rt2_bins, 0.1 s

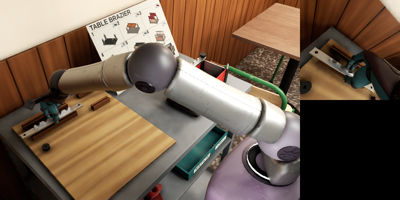R 712 276 52, 0 1 -100, 100 2 0, 17, tips 16 30 124, 25 62 125, 7 62 125, -10 43 56, -22 42 51. Base. Camera -28 526 738, 54 -53 -65, -71 -71 0

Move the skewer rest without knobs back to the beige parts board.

0 128 128 126 128 128 128 249 128 128 128 128 128 128 128 128 128 128 128 128 128 128 128 128 128 128
